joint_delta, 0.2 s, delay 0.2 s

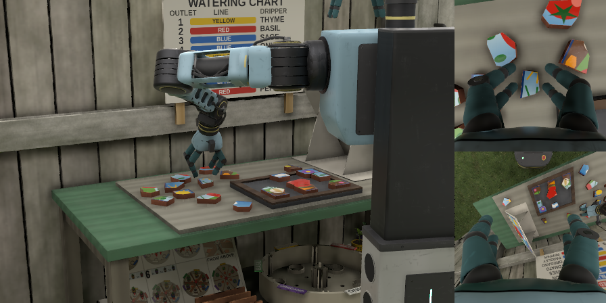R joints 147 6 -119 61 148 -104 -43, 443 -36 504, 0 0 -100, 0 100 0, 112, tips 19 -66 131, 19 66 131, -19 66 131, -19 -66 131. L joints 85 62 -109 91 -112 51 -38, 566 371 60, 38 8 -92, 21 -98 0, 43, tips 19 30 131, 19 -30 131, -19 -30 131, -19 29 131. Torso joints 737. Base. Camera -1264 549 545, 96 -13 -23, -14 -99 -1

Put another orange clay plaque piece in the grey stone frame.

R500500500499500500500500 L496498499499494497506499i500500500m500500500r500500500 B500500500
